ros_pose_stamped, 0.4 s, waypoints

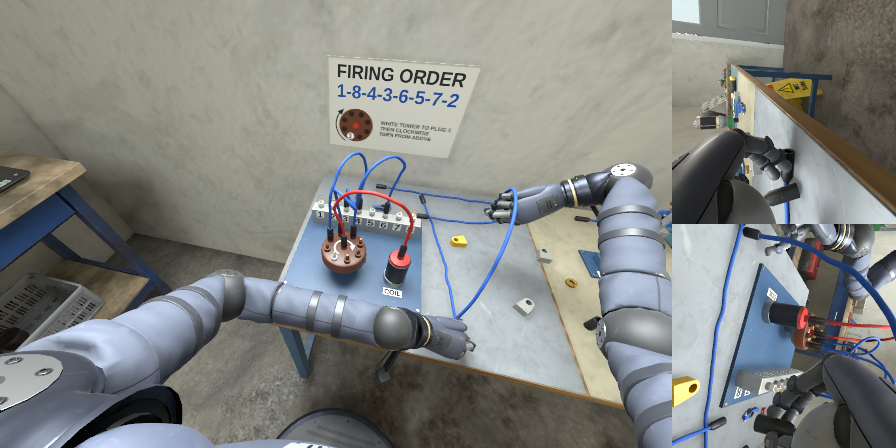R 674 -257 180, 61 48 -63, -70 69 -15, 10, tips 15 31 124, 24 55 126, 6 56 125, -10 43 56, -22 42 51. L 400 -168 27, 65 -20 -73, 30 95 0, 57, tips 14 -11 125, 23 -82 126, 6 -83 125, -10 -39 65, -22 -40 59. Base. Camera 127 19 638, 65 16 -74, 24 -97 0
right_pose: {position: {x: 0.6740, y: -0.2566, z: 0.1801}, orientation: {x: -0.378, y: 0.820, z: 0.101, w: 0.418}}
right_gripper: {position: 0.0097}
right_thumb: {thumb_x: 0.0148, thumb_y: 0.0307, thumb_z: 0.1245}
right_index: {index_x: 0.0241, index_y: 0.0547, index_z: 0.1258}
right_middle: {middle_x: 0.0057, middle_y: 0.0561, middle_z: 0.1250}
right_ring: {ring_x: -0.0100, ring_y: 0.0433, ring_z: 0.0558}
right_little: {little_x: -0.0216, little_y: 0.0417, little_z: 0.0513}
left_pose: {position: {x: 0.3997, y: -0.1683, z: 0.0265}, orientation: {x: 0.142, y: 0.920, z: -0.054, w: 0.362}}
left_gripper: {position: 0.0570}
left_thumb: {thumb_x: 0.0144, thumb_y: -0.0105, thumb_z: 0.1249}
left_index: {index_x: 0.0234, index_y: -0.0823, index_z: 0.1256}
left_middle: {middle_x: 0.0059, middle_y: -0.0828, middle_z: 0.1254}
left_ring: {ring_x: -0.0100, ring_y: -0.0395, ring_z: 0.0652}
left_little: {little_x: -0.0217, little_y: -0.0395, little_z: 0.0587}
base: {forward: 0.0000, left: 0.0000, turn_left: 0.000}

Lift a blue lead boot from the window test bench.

right_pose: {position: {x: 0.6739, y: -0.2565, z: 0.1802}, orientation: {x: -0.378, y: 0.820, z: 0.102, w: 0.418}}
right_gripper: {position: 0.0000}
right_thumb: {thumb_x: 0.0167, thumb_y: 0.0497, thumb_z: 0.1180}
right_index: {index_x: 0.0214, index_y: 0.0439, index_z: 0.1217}
right_middle: {middle_x: 0.0054, middle_y: 0.0480, middle_z: 0.1212}
right_ring: {ring_x: -0.0101, ring_y: 0.0436, ring_z: 0.0555}
right_little: {little_x: -0.0212, little_y: 0.0416, little_z: 0.0514}
left_pose: {position: {x: 0.3966, y: -0.1653, z: 0.0342}, orientation: {x: 0.140, y: 0.930, z: -0.050, w: 0.336}}
left_gripper: {position: 0.0573}
left_thumb: {thumb_x: 0.0144, thumb_y: -0.0106, thumb_z: 0.1249}
left_index: {index_x: 0.0244, index_y: -0.0833, index_z: 0.1256}
left_middle: {middle_x: 0.0058, middle_y: -0.0828, middle_z: 0.1254}
left_ring: {ring_x: -0.0100, ring_y: -0.0404, ring_z: 0.0661}
left_little: {little_x: -0.0209, little_y: -0.0396, little_z: 0.0592}
